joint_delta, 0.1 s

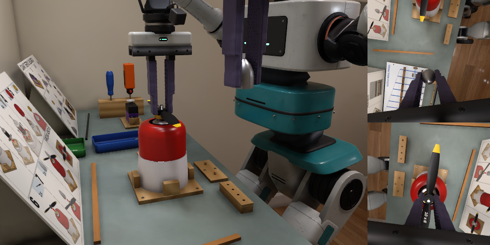R joints 121 0 -113 76 127 -78 165, 451 45 192, 0 0 -100, 99 -14 0, 23. L joints 145 49 -129 92 123 -96 133, 442 318 297, 0 0 -100, -99 -17 0, 31. Torso joints 279. Base. Camera 723 672 360, -45 -85 -28, -89 46 0

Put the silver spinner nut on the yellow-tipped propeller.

R510501511490506481496519 L501500500500500500500469
